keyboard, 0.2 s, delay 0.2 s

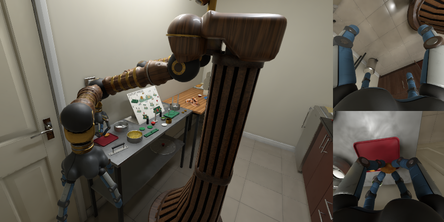R -448 664 1051, 0 100 0, -99 0 -11, 33, tips 0 -26 179, 26 0 178, 0 27 178, -27 0 178. L -228 491 406, 0 100 0, 32 0 95, 195, tips 0 110 179, 110 0 179, 0 -110 179, -110 0 179. Base. Camera 731, 3 40 92, 100 -6 0

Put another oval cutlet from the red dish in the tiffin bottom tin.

R> d11 r2 w8 x4
